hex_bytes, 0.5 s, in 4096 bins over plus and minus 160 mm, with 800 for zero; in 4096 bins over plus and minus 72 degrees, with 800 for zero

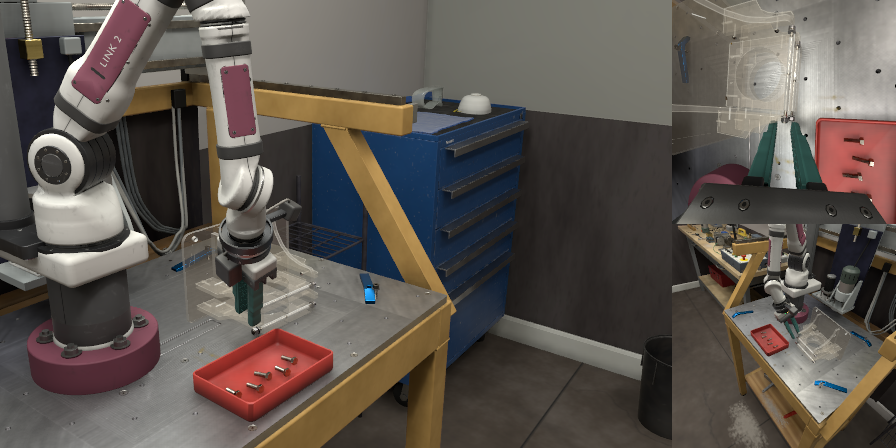R -124 436 861, -7 90 43, 69 36 -63, 19. Camera 483, 0 33 94, 100 -1 0

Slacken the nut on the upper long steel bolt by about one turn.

7C28167F297D7F9868D7B
